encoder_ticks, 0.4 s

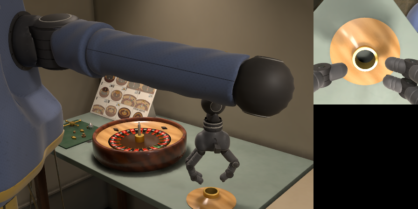R joints 99 115 -114 133 -81 -13 4, 264 -637 74, 0 1 -100, -22 97 1, 55, tips 0 -39 164, 15 38 166, -15 38 165. Torso joints 757. Base. Camera -904 -731 716, 93 22 -31, 22 -98 -3
3171,3359,753,3557,1128,1898,2095,55,0,-39,164,15,38,166,-15,38,165,757,0,0,2048

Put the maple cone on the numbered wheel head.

3156,3361,760,3555,1137,1894,2090,55,0,-39,164,15,38,166,-15,38,166,757,0,0,2047
